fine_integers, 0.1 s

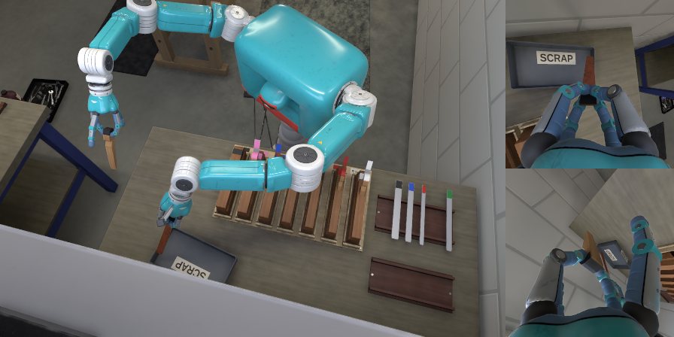R 632 -215 292, 47 29 -83, -51 86 1, 15, tips 0 -14 122, 75 0 122, 0 14 122, -75 0 122. L 670 104 210, 49 -8 -87, 79 -36 49, 0, tips 0 6 122, 7 0 122, 0 -6 122, -6 0 122. Base. Camera 650 509 1126, -26 -35 -90, -71 70 -7
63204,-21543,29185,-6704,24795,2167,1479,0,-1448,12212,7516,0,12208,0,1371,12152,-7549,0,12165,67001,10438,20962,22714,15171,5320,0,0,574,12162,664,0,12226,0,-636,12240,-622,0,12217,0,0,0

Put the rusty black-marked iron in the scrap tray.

63197,-21543,29193,-6704,24793,2167,38,0,1663,9741,7507,0,12215,0,-2617,8015,-7603,0,12162,66773,10962,18094,22704,15171,5332,0,0,-2227,9708,-3235,0,7580,0,3263,7442,3274,0,7619,14,0,0
